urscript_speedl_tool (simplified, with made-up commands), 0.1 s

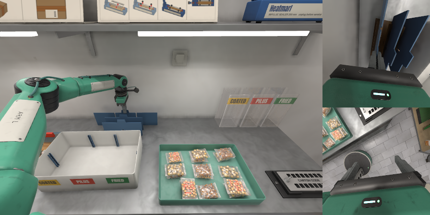R 533 309 44, 5 99 14, 96 -1 -29, 110. L -238 503 691, 0 100 0, 0 0 -100, 3. Base. Head 17 34. Camera 1438, 0 57 82, 100 0 0

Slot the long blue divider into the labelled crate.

right: speedl(in_tool([0.000, 0.000, 0.000, 0.00, 0.00, 0.00]), a=5)
right: rq_move(0)
left: speedl(in_tool([0.002, 0.000, -0.060, 0.00, 0.00, 0.00]), a=5)
left: rq_move(255)
set_base([0.000, 0.000, 0.00])
set_head([0.00, 0.00])
